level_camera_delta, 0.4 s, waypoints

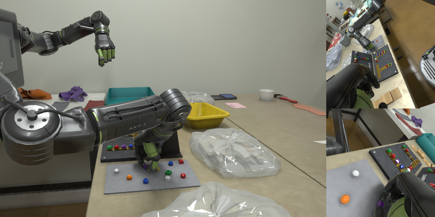R -46 337 687, 1 100 0, -56 0 83, 3, tips 18 33 106, 19 57 108, 7 44 71, -10 40 63, -21 39 57. L -258 101 1159, 0 100 0, -31 0 95, 17, tips 17 -25 106, 17 -70 108, 6 -44 74, -10 -40 66, -21 -39 59. Base. Camera 1098, 0 23 97, 100 0 0

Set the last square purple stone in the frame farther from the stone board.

R500496500500500500497t500502499i501497499m500500499r500501499l501500499 L500500500500500500501i500500500m500500500r500500500l500499499 B500500500
